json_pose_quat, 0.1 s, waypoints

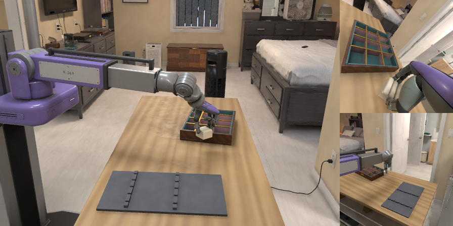R 757 59 110, 0 -1 -100, 68 74 0, 43, tips 15 15 122, 24 73 123, 7 73 123, -8 28 64, -17 31 56. Base. Camera 894 -1112 618, -22 91 -35, 97 24 0
{"arm": {"position": [0.757, 0.059, 0.110], "rotation": [0.003, 0.364, 0.932, -0.002], "gripper": 0.043, "thumb": [0.015, 0.015, 0.122], "index": [0.024, 0.073, 0.123], "middle": [0.007, 0.073, 0.123], "ring": [-0.008, 0.028, 0.064], "little": [-0.017, 0.031, 0.056]}, "base": [0.000, 0.000, 0.000]}

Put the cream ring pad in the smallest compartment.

{"arm": {"position": [0.741, 0.122, 0.110], "rotation": [-0.002, 0.301, 0.953, 0.002], "gripper": 0.028, "thumb": [0.016, 0.028, 0.119], "index": [0.023, 0.064, 0.122], "middle": [0.006, 0.066, 0.121], "ring": [-0.008, 0.029, 0.064], "little": [-0.016, 0.031, 0.057]}, "base": [0.000, 0.001, 0.000]}
